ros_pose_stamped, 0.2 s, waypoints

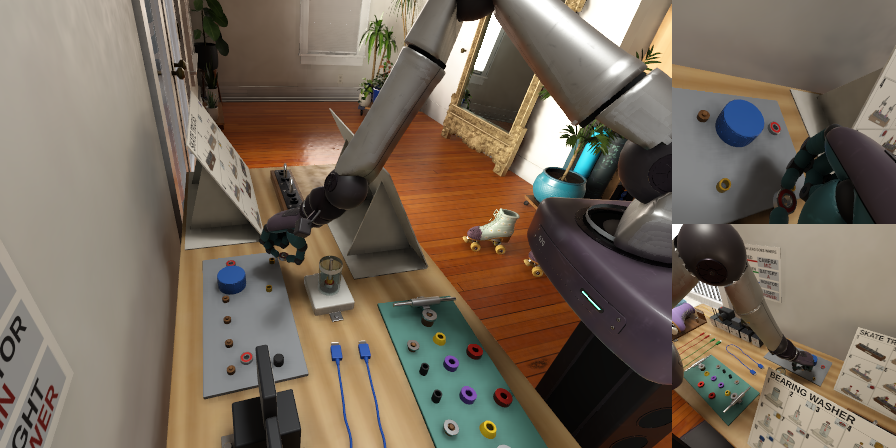R 553 -217 65, 4 -2 -100, 90 -44 5, 10, tips 17 26 107, 18 59 109, 7 43 68, -10 40 61, -21 40 55. Base. Camera 497 379 562, -7 -83 -56, -100 3 8
pose: {position: {x: 0.5529, y: -0.2174, z: 0.0647}, orientation: {x: 0.849, y: 0.527, z: 0.012, w: 0.021}}
gripper: {position: 0.0100}
thumb: {thumb_x: 0.0171, thumb_y: 0.0260, thumb_z: 0.1069}
index: {index_x: 0.0181, index_y: 0.0587, index_z: 0.1085}
middle: {middle_x: 0.0067, middle_y: 0.0433, middle_z: 0.0685}
ring: {ring_x: -0.0098, ring_y: 0.0404, ring_z: 0.0609}
little: {little_x: -0.0211, little_y: 0.0402, little_z: 0.0551}
base: {forward: 0.0000, left: 0.0000, turn_left: 0.000}

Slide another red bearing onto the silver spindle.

pose: {position: {x: 0.5064, y: -0.1986, z: 0.1121}, orientation: {x: 0.835, y: 0.549, z: 0.016, w: 0.017}}
gripper: {position: 0.0070}
thumb: {thumb_x: 0.0170, thumb_y: 0.0272, thumb_z: 0.1062}
index: {index_x: 0.0187, index_y: 0.0553, index_z: 0.1063}
middle: {middle_x: 0.0067, middle_y: 0.0433, middle_z: 0.0681}
ring: {ring_x: -0.0099, ring_y: 0.0412, ring_z: 0.0607}
little: {little_x: -0.0214, little_y: 0.0406, little_z: 0.0550}
base: {forward: -0.0001, left: 0.0000, turn_left: 0.000}
